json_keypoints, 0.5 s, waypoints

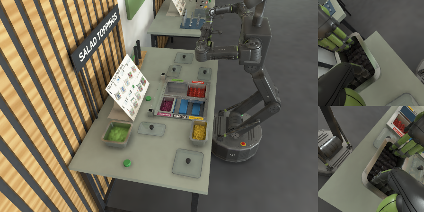R 331 -340 989, 1 -30 -96, 0 96 -30, 82, tips 15 -1 125, 21 96 125, 4 96 125, -12 94 122, -28 95 107. L 333 -116 992, 0 30 -95, 1 95 30, 82, tips 15 1 125, 21 -96 125, 4 -96 125, -12 -95 121, -27 -93 108. Base. Camera 295 1638 2019, 19 -70 -68, -98 -21 -5
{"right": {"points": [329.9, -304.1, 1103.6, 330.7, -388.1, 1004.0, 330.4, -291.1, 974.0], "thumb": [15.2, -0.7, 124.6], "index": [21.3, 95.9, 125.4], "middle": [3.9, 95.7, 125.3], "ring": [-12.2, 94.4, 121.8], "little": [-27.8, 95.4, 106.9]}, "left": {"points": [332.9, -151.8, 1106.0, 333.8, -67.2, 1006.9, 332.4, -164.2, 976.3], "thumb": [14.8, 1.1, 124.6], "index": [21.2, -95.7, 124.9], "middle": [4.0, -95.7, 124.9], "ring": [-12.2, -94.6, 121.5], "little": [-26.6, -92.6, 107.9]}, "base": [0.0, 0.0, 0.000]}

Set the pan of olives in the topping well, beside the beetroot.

{"right": {"points": [331.3, -307.0, 1103.3, 331.4, -386.1, 1003.3, 331.9, -304.4, 975.8], "thumb": [15.1, -1.1, 124.3], "index": [20.9, 78.4, 125.3], "middle": [4.0, 79.8, 124.2], "ring": [-11.8, 88.5, 122.3], "little": [-27.9, 95.7, 106.8]}, "left": {"points": [335.7, -144.3, 1103.3, 335.8, -64.8, 1003.5, 335.4, -146.9, 975.8], "thumb": [14.9, 0.2, 124.1], "index": [20.9, -78.6, 126.4], "middle": [4.0, -79.8, 124.8], "ring": [-12.2, -88.6, 122.5], "little": [-27.4, -95.4, 106.4]}, "base": [11.3, 61.7, -0.002]}
